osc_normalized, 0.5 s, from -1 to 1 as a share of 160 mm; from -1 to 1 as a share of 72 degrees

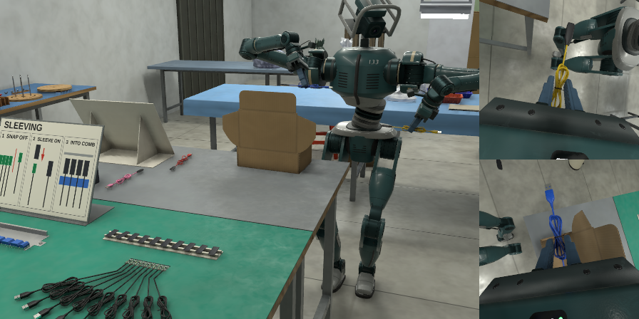R 387 -153 1131, 35 46 -82, 93 -4 38, 21. L 299 259 969, -25 -47 -85, -97 5 25, 21. Base. Camera 2232 459 1436, -85 -42 -31, -44 90 -2

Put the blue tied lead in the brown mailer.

[0.000, 0.000, 0.000, 0.000, 0.000, 0.000, 1.00, 0.000, 0.000, 0.000, 0.000, 0.000, 0.000, 1.00, -0.111, -0.508, 0.015]
